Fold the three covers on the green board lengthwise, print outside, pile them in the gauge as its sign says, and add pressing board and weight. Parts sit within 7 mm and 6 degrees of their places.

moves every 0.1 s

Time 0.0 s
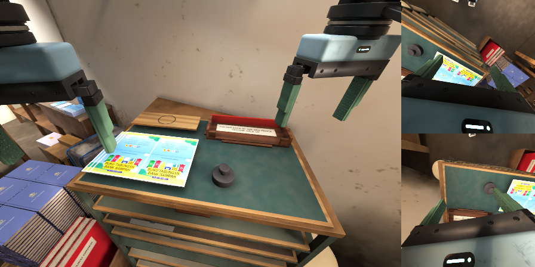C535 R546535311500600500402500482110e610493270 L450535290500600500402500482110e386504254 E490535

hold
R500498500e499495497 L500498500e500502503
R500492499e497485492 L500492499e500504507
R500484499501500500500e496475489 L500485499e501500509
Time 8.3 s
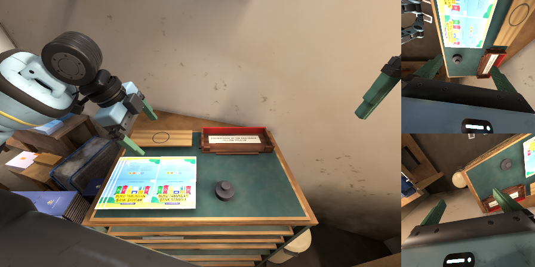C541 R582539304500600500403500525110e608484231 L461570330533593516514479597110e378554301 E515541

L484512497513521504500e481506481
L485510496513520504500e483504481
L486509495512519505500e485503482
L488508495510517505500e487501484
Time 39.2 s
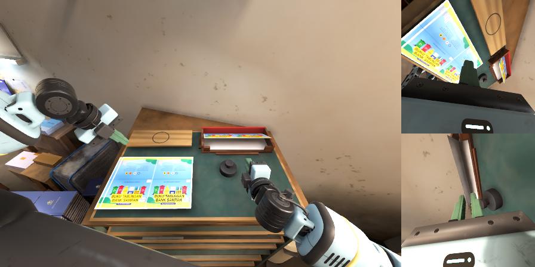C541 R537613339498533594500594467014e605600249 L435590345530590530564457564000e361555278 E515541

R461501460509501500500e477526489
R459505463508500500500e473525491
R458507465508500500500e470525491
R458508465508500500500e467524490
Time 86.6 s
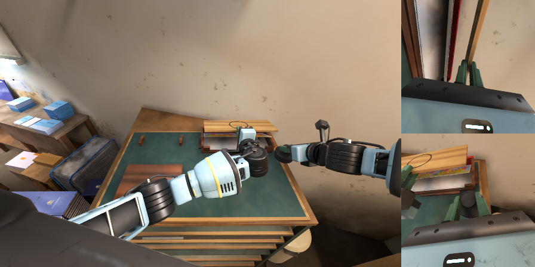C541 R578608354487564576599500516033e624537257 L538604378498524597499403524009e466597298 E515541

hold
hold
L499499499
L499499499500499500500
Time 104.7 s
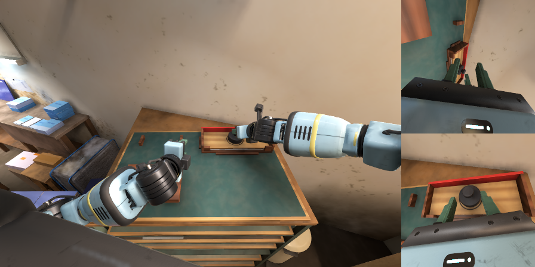C541 R541611382486564576598502517056e591543285 L483598346517542589507409541038e403607288 E515541

R524481466
R529483464
R531483463
R532484462
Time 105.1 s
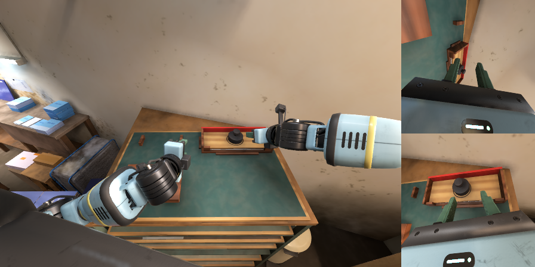C541 R553603367486563576598502517056e608536274 L483598346517542589507409541038e403607288 E515541

R531485463
R529486465
R525488470
R518491478
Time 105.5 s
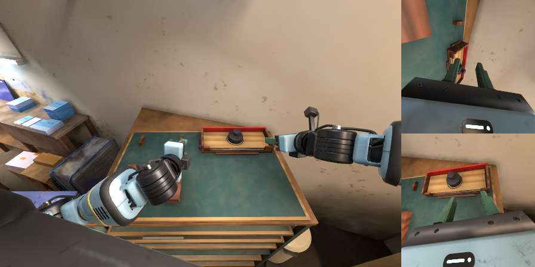C541 R565596352486563576598502517056e622531259 L483598346517542589507409541038e403607288 E515541

R511495487
hold
hold
hold
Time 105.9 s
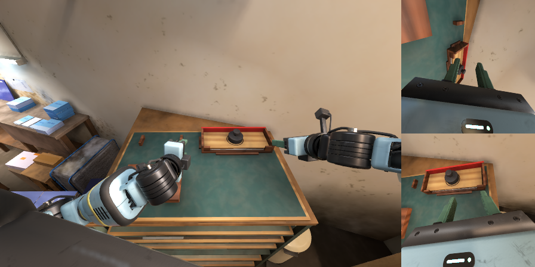C541 R567595349485564576598502517056e624530255 L483598346517542589507409541038e403607288 E515541

hold
hold
hold
hold
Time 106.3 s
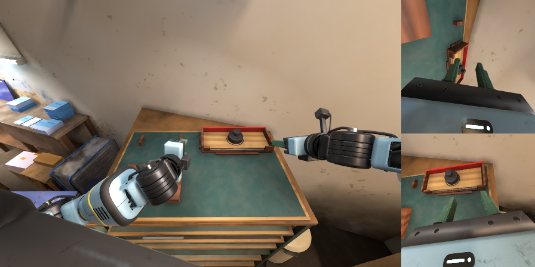C541 R567595349486564576598502517056e624530255 L483598346517542589507409541038e403607288 E515541

hold
hold
hold
hold
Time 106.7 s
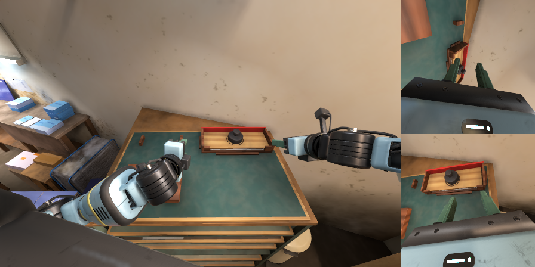C541 R567595349486564576598502517056e624530255 L483598346517542589507409541038e403607288 E515541

done
